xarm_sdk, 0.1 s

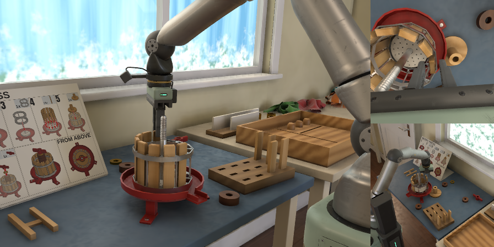R 129 -527 174, 0 0 -100, -50 -86 0, 26. Base. Camera 787 207 434, -70 -67 -23, -70 71 3
arm.set_servo_cartesian([128.6, -526.9, 174.1, 180.0, -0.3, -30.2])
arm.set_gripper_position(201)
base.move(0.0, 0.0, 0.0)

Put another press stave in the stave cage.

arm.set_servo_cartesian([124.4, -524.3, 195.0, 180.0, -0.3, -29.2])
base.move(0.1, 0.0, 0.0)
